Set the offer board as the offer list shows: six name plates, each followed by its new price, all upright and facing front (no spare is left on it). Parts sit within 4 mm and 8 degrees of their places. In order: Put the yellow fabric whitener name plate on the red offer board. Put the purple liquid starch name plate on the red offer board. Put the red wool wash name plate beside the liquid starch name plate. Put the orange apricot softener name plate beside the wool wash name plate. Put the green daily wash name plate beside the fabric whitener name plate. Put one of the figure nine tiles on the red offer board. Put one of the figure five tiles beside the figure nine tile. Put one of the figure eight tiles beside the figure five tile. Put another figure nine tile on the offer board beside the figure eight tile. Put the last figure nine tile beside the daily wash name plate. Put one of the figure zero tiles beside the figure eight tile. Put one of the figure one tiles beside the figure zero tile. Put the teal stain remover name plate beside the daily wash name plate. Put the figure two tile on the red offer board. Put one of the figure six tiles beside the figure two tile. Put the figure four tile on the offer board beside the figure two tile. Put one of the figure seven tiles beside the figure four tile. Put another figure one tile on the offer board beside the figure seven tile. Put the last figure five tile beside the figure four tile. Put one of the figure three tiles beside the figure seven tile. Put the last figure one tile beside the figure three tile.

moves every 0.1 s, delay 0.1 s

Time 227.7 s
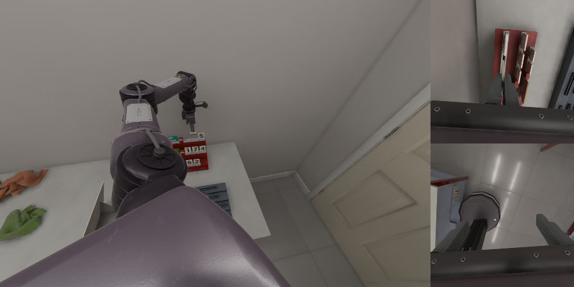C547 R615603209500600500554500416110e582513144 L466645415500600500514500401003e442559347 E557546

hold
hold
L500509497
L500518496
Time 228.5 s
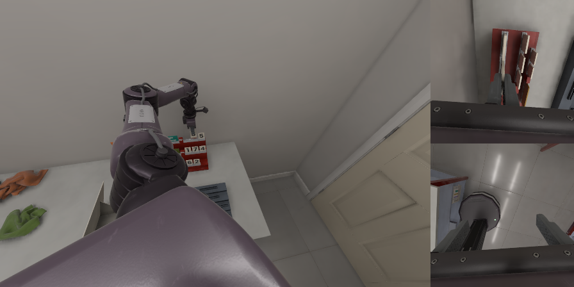C547 R615603209500600500554500416110e582513144 L466653414500600500514500401003e443560347 E557546

L500509498
L500509498
L500508498
L500506498
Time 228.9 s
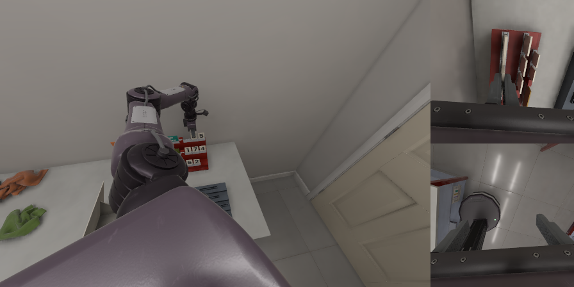C547 R615603209500600500554500416110e582513144 L466657414500600500514500401003e444562348 E557546

L499503498
hold
hold
hold
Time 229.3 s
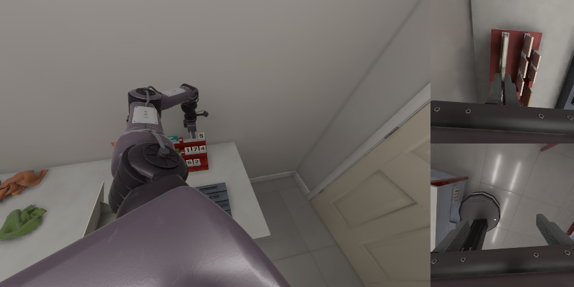C547 R615603209500600500554500416110e582513145 L466658415500600500514500401003e444563348 E557546

L499501498500500500521
hold
hold
hold
hold
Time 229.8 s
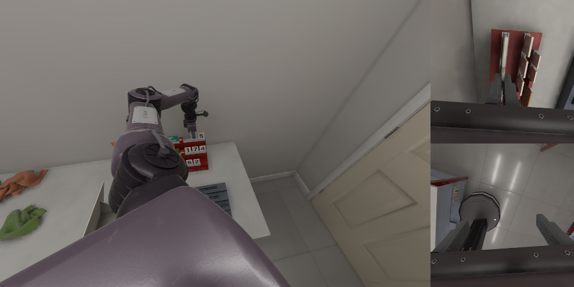C547 R615603209500600500554500416110e582513145 L466658415500600500514500401004e444563348 E557546

hold
L500498498
hold
L500496498
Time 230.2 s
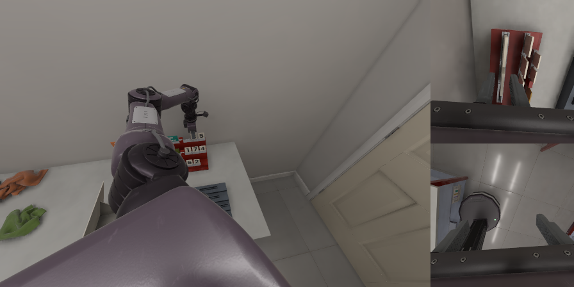C547 R615603209500600500554500416110e582513144 L466659414500600500514500401024e444563348 E557546

L500490498
L499483497
L498476491
L497474481
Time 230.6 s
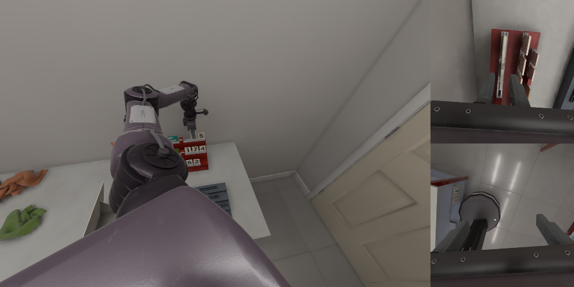C547 R615603209500600500554500416110e582513144 L466654414500600500514500401024e443561347 E557546

L494486467
L492501454
L492511448
L493516448
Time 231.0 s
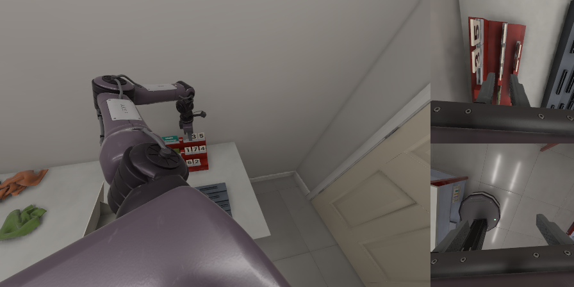C547 R615603209500600500554500416110e582513144 L464650401500600501515501401024e430551341 E557546

L493517450499499499500
L492517451e486487485
L492517450e486491485
L492517450500500500500
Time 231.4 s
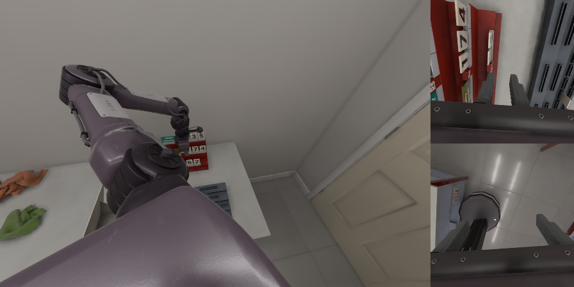C547 R615603209500600500554500416110e582513145 L460658376500600500515500401024e422542333 E557546

L492516451
L492517450
L493517450
L492517451
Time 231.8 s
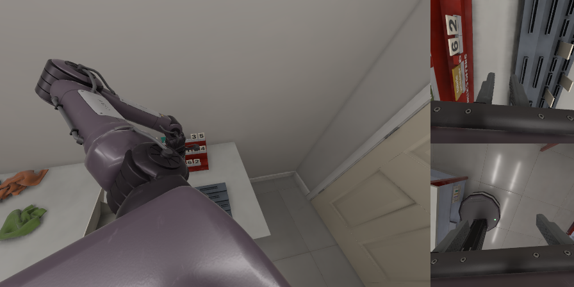C547 R615603209500600500554500416110e583513145 L456667355500600500516500401024e418538329 E557546

L492517451500499500500
L492517451e499502500
L492517451
L492516451
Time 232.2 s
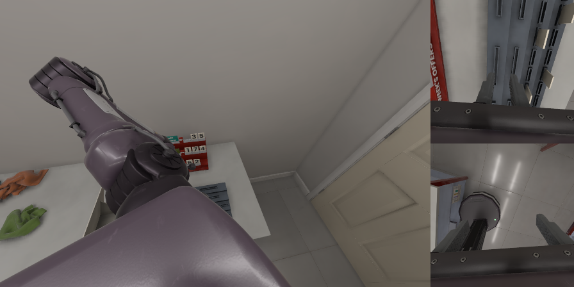C547 R615603209500600500554500416110e582513145 L453674333500600500517500401024e418537328 E557546

L491516451
L492517452
L493516457e516520520
L493514464e520523521
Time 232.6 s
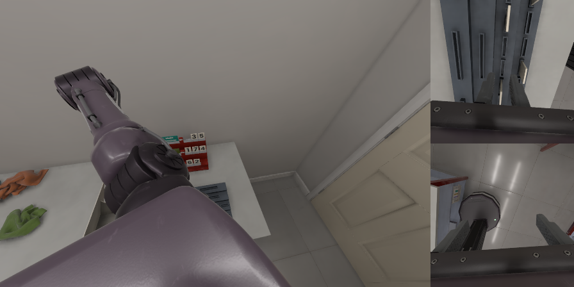C547 R615603209500600500554500416110e582513145 L450682312500600500516500401024e422543334 E557546

L495512472e516524515
L497511480e510521509
L498510489500499499500e506516506
L499507495e504510503
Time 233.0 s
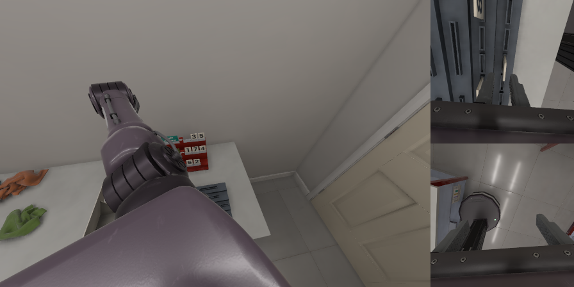C547 R615603209500600500554500416110e582513145 L448687301500600500517500401024e429553340 E557546

L499503498500500500500
hold
hold
L500500500
hold
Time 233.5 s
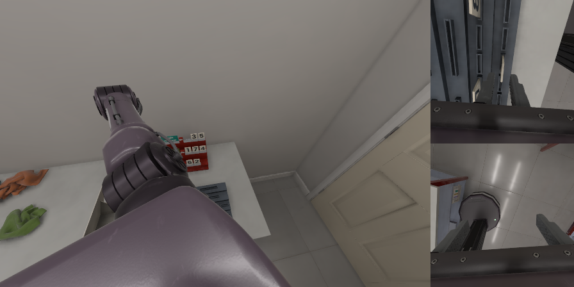C547 R615603209500600500554500416110e582513145 L448689301500600500517500401024e430555341 E557546

L499507499
L499518499
L499523499
L500520499
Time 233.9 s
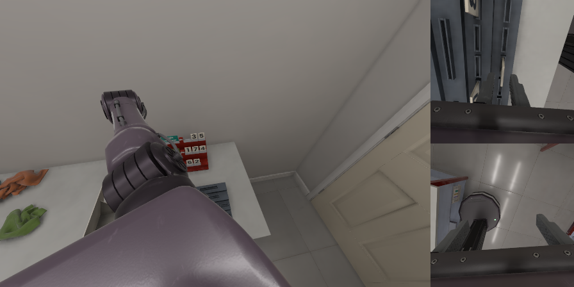C547 R615603209500600500554500416110e582513145 L448693301500600500517500401024e431560342 E557546

L500513499
hold
hold
hold
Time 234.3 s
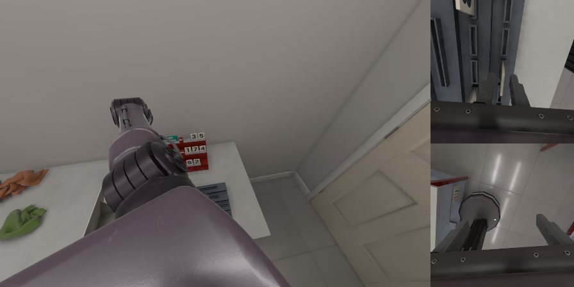C547 R615603209500600500554500416110e582513145 L448699301500600500517500401024e434566343 E557546

hold
L499500500
hold
L499501500
L499500500
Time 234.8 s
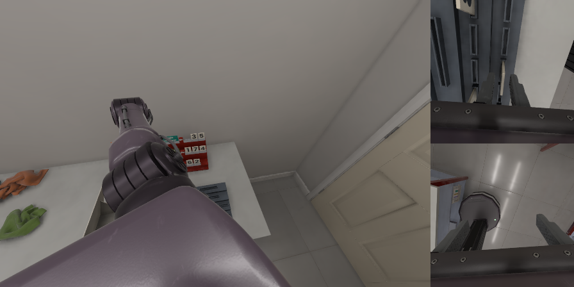C547 R615603209500600500554500416110e582513145 L448699301500600500517500401024e434566343 E557546

hold
hold
L499500499500500500476
hold
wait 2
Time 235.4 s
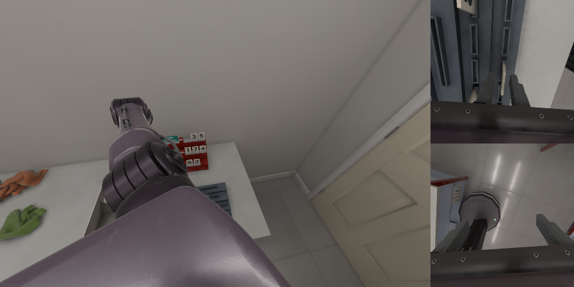C547 R615603209500600500554500416110e582513145 L447699301500600500517500401024e434566343 E557546

hold
hold
L500498500
L500491500
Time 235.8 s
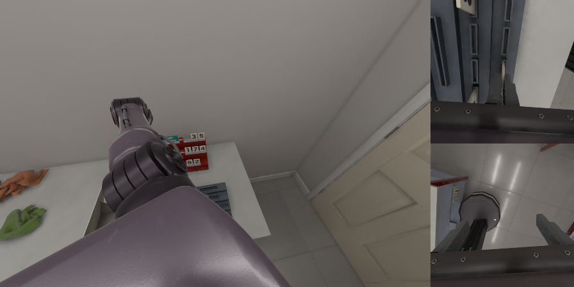C547 R615603209500600500554500416110e582513145 L447699301500600500517500401003e434566343 E557546

L500482501
L501474508499500502500
L502470516497500504500
L503472529497500504500
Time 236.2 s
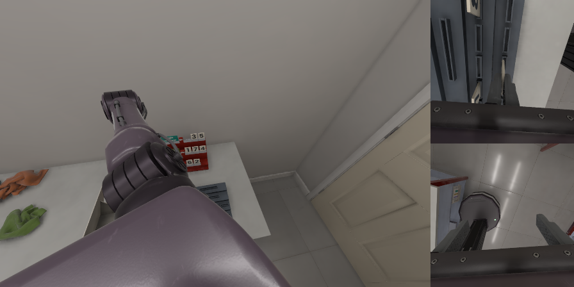C547 R615603209500600500554500416110e582513145 L448692303499600499517499401003e431557342 E557546

L503475542498500504500
L502476547
L502476549500501501500
L502476548501501501500
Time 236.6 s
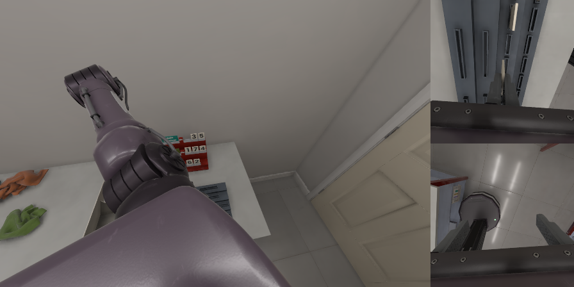C547 R615603209500600500554500416110e582513145 L449681317494600496517497402003e424541336 E557546

L502476547
L503477548501500500500
L502477548501500500500e496496494
L502477548e496500496
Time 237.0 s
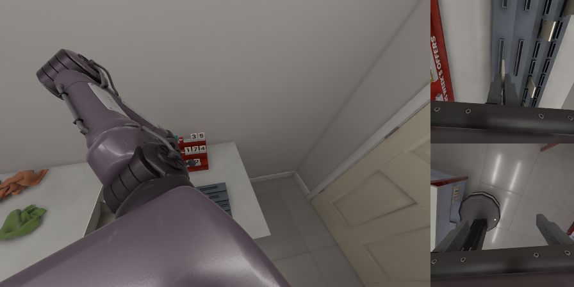C547 R615603209500600500554500416110e582513145 L451669341493600497516498401003e421534331 E557546

L503477548501501500500
L502477547
L502476547
L503476547
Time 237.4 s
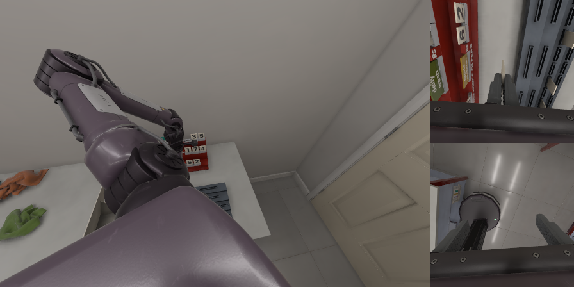C547 R615603209500600500554500416110e582513145 L452659363493600498516499401003e421534330 E557546

L502477547501500501500
L502477548
L502476548501501501500
L502476548
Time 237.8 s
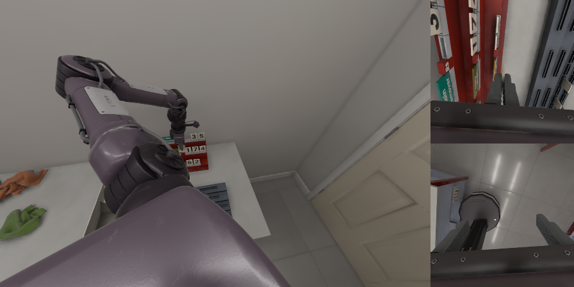C547 R615603209500600500554500416110e582513145 L453649385492600498516500401003e424538334 E557546

L502477546501500499500
L501483542501500496500
L499491536501501494500
L498504523501500496500
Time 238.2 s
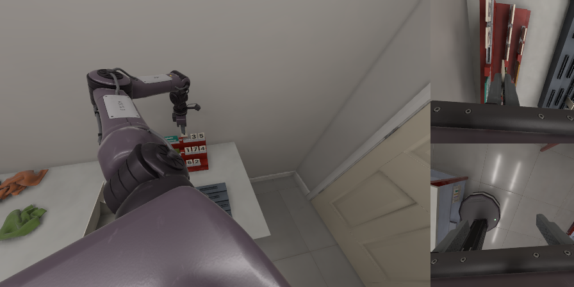C547 R615603209500600500554500416110e582513144 L454640406495600499515500401003e431548341 E557546

L498513510501500498500
L499512503
L499507500
L500503498
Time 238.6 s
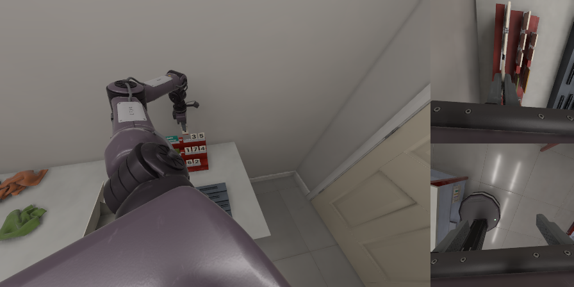C547 R615603209500600500554500416110e582513144 L454644413500600499514499401003e436555344 E557546

hold
hold
L499499498
hold
L499504497
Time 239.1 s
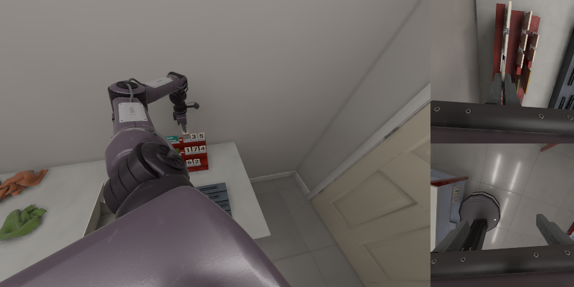C547 R615603209500600500554500416110e582513144 L454645413500600500514500401003e436556345 E557546

L500513496
L501517496
L500515498
L499512498
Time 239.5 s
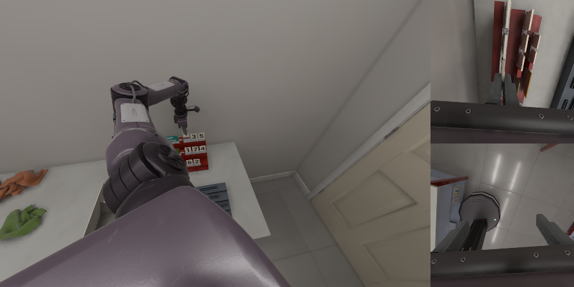C547 R615603209500600500554500416110e582513144 L454650413500600500514500401003e437557345 E557546

L500510498
L500509498
L499510498
L500509498
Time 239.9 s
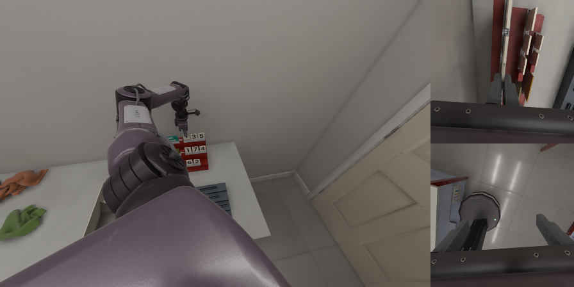C547 R615603209500600500554500416110e582513144 L454656413500600499514499401003e438560346 E557546

L500507498
L499504498
hold
L500500498
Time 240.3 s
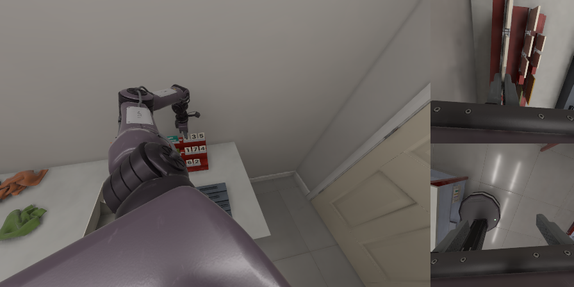C547 R615603209500600500554500416110e582513144 L454659413500600500514500401003e439561346 E557546

hold
hold
L500500498500500500521
hold
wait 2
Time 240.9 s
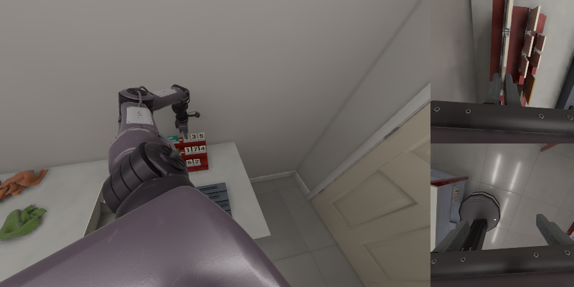C547 R615603209500600500554500416110e582513145 L454659413500600500514500401014e439562346 E557546

hold
hold
L499495498
L499489498
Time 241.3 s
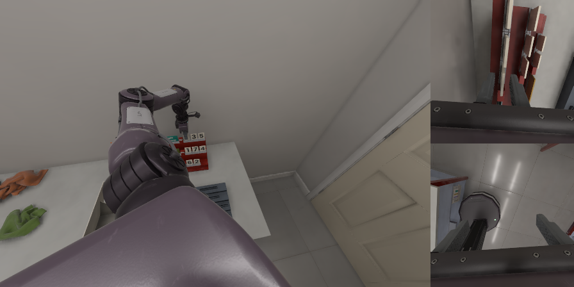C547 R615603209500600500554500416110e582513144 L454659413500600500514500401024e439562346 E557546

L500481497
L500473495
L501469489
L503468481
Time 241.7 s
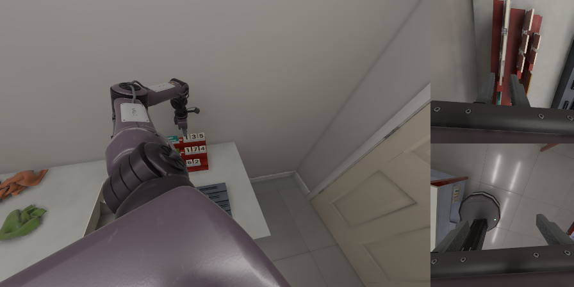C547 R615603209500600500554500416110e582513144 L454650412500600500514500401024e436557345 E557546

L504470475e480473486
L504475474e483479486
L503480478e488484489
L502486484e493487492
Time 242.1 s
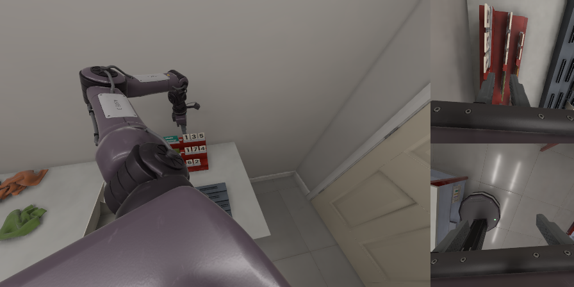C547 R615603209500600500554500416110e582513145 L456638402500600500514500401024e428545339 E557546

L502490489e496492495
L501493492
L501495495
hold
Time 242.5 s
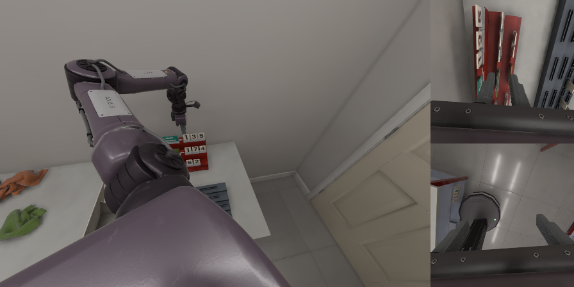C547 R615603209500600500554500416110e582513145 L457634398500600500514500401024e425540336 E557546

hold
hold
hold
hold
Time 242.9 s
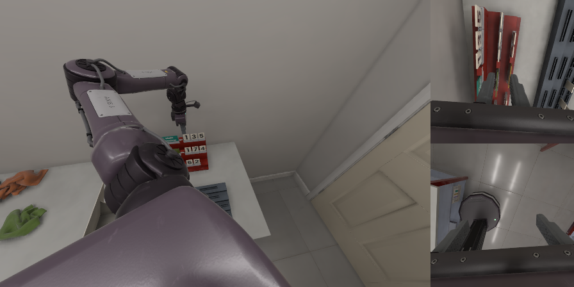C547 R615603209500600500554500416110e582513145 L457634398500600500514500401024e425540336 E557546

L500499498
hold
hold
hold
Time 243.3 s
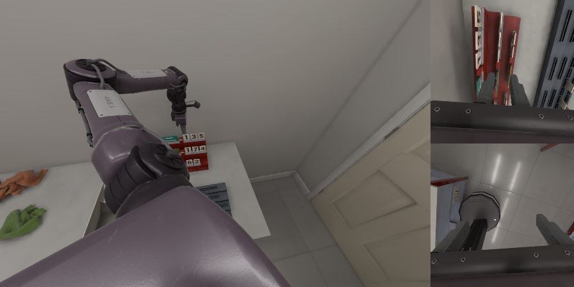C547 R615603209500600500554500416110e582513145 L457634398500600500514500401024e425540336 E557546

hold
L500499498
done
